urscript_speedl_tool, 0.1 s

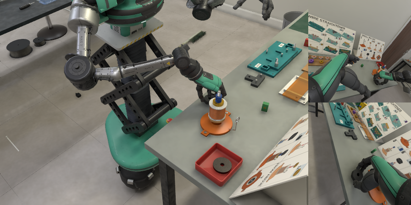R 153 757 845, 0 100 0, 100 0 -3, 34, tips 15 22 124, 24 71 125, 6 70 125, -10 40 61, -21 39 55. L 323 533 1082, -57 49 -66, -74 4 67, 96, tips 15 12 123, 21 -106 124, 4 -106 125, -13 -107 122, -28 -104 102. Camera 779, -5 67 74, 100 7 0

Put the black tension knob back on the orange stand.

speedl(in_tool([0.000, 0.001, -0.007, 0.00, 0.00, 0.00]), a=5) # right
rq_move(205) # right
set_thumb([0.000, 0.000, 0.000]) # right
set_index([0.000, 0.000, 0.000]) # right
set_middle([0.000, 0.000, 0.000]) # right
set_ring([0.000, 0.005, -0.012]) # right
set_little([0.000, 0.000, 0.000]) # right
speedl(in_tool([0.000, 0.000, 0.000, 0.00, 0.00, 0.00]), a=5) # left
rq_move(0) # left
set_thumb([0.000, 0.000, 0.000]) # left
set_index([0.000, 0.000, 0.000]) # left
set_middle([0.000, 0.000, 0.000]) # left
set_ring([0.000, 0.000, 0.000]) # left
set_little([0.000, 0.000, 0.000]) # left
